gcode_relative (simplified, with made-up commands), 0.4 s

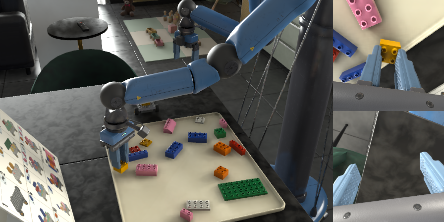R 283 -328 839, 1 -1 -100, -50 87 -1, 94. L 660 232 805, 0 0 -100, 77 63 0, 24. Base. Camera 747 1131 1542, -21 -82 -53, -97 26 -1

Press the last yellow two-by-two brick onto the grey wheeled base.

T2 G91 G1 X-24.4 Y-66.7 Z25.8 A0.0 B-0.1 C-5.3 S0.2
